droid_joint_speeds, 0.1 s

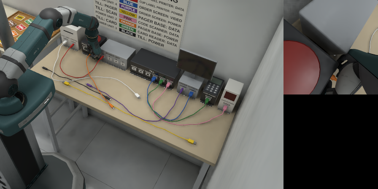R joints -91 65 64 55 96, 21 626 877, -60 0 -80, 80 -12 -59, 12, tips 17 28 106, 17 67 108, 6 43 69. Torso joints 711. Base. Camera 849 -483 2039, -26 62 -74, 89 45 6

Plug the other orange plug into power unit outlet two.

[0.00, 0.00, 0.00, 0.00, 0.00, 0.88, 0.000, 0.000, 0.000, 0.000, 0.000, 0.000, 0.000, 0.001, 0.011, 0.000, 0.000, 0.000, 0.00]
